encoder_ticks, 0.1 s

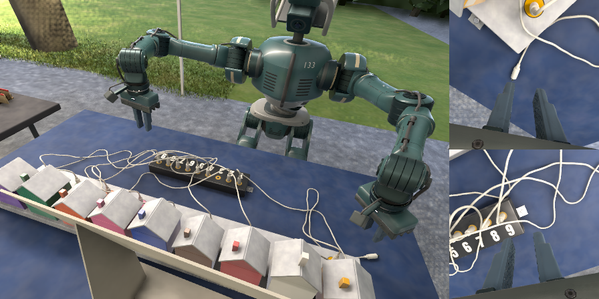R joints 116 66 -110 88 100 -96 31, 466 -415 172, -2 -1 -100, -17 -99 1, 24. L joints 98 22 -103 45 93 -100 -37, 601 277 123, -13 21 -97, -85 -53 0, 24. Torso joints 260. Base. Camera 1020 -4 597, -77 -19 -62, -29 96 7
3366,2795,802,3053,3187,961,2401,24,3159,2299,881,2561,3109,915,1631,24,260,0,0,2048

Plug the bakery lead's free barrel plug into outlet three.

3365,2795,802,3053,3187,962,2401,24,3139,2227,804,2510,3064,895,1554,24,261,0,0,2048
